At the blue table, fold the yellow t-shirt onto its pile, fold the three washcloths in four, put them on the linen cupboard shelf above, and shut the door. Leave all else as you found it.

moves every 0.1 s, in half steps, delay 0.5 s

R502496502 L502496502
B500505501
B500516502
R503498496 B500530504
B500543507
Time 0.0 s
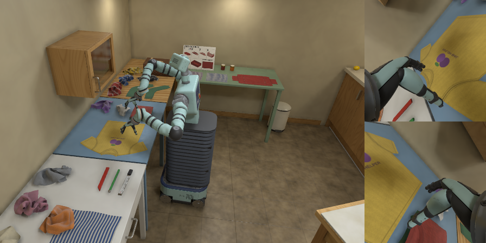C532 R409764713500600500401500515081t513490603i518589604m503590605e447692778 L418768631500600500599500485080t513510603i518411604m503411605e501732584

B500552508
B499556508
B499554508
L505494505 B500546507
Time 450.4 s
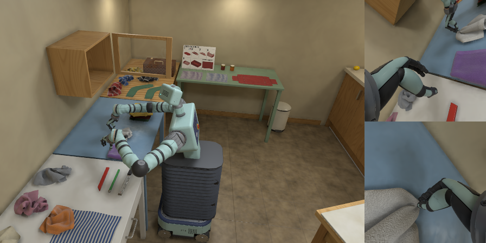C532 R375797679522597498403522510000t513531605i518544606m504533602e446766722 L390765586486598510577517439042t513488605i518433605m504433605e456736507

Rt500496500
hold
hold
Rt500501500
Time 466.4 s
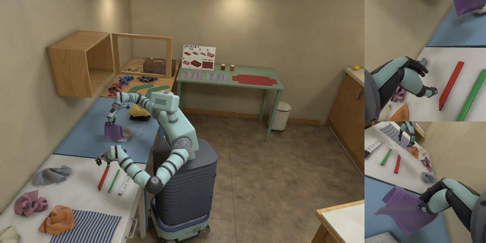C532 R385756639494599492441490420004t510526605i519541605m503544606e424748724 L394770547488599507589514456042t513488605i518433605m504433605e476747488

hold
hold
hold
hold
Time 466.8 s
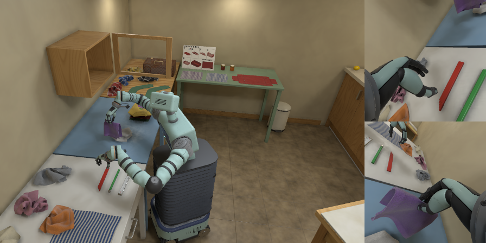C532 R383755643491599490436486424003t509527605i519541605m502544606e426749725 L394770547488599507589514456042t513488605i518433605m504433605e476747488

hold
hold
hold
hold
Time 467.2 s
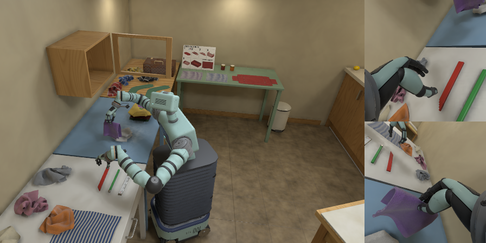C532 R383755643491599490436487424003t509527605i518541605m502544606e426749725 L394770547488599507589514456042t513488605i518433605m504433605e476747488

hold
R504498501
hold
hold
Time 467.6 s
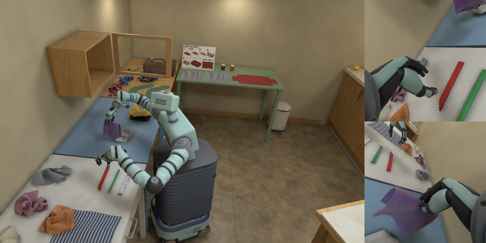C532 R383755643491599490436487424003t509527605i518541605m502544606e426749725 L394770547488599506589514456042t513488605i518433605m504433605e476747488

hold
hold
hold
hold
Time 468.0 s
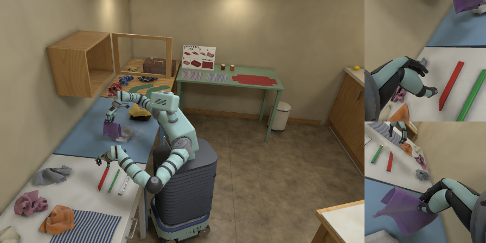C532 R383755643491599490436487424003t509527605i518541605m502544606e426749725 L394770547488599507589514456042t513488605i518433605m504433605e476747488

hold
hold
hold
R502496502498502500500
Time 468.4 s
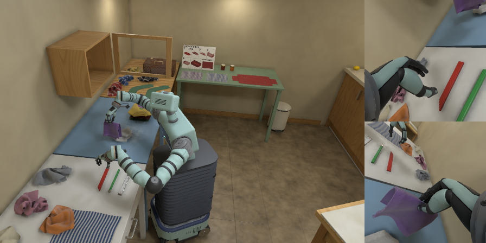C532 R383755643491599490436487424003t509527605i518541605m502544606e426749725 L394770547488599506589514456042t513488605i518433605m504433605e476747488

R499494506498504502500
R496492514499506504500
R493490519499508504500
R491490525497512504500
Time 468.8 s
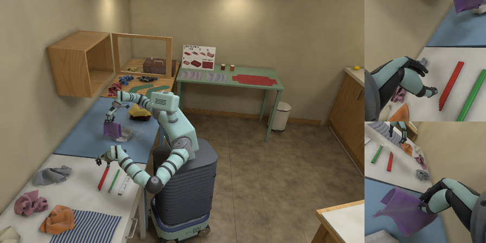C532 R383755643491599490436487424003t509527605i518541605m502544606e426749725 L394770547488599506589514456042t513488605i518433605m504433605e476747488

R488488533495516505500
R483484540495518507500e513524506
R482482546495520507500e515522506
R481480552495524507500e517520508
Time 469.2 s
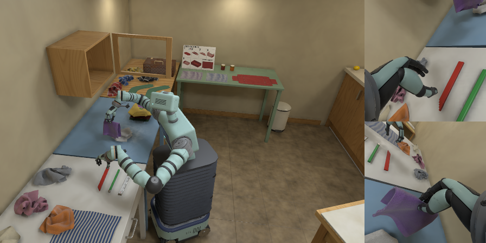C532 R382754645489599489434485427003t509527605i518541605m502544607e427750726 L394770547488599507589514456042t513488605i518433605m504433605e476747488

R483478554495526509500
R487476555495526509500m502490495
R488474557495524509500
R494474558495524509500
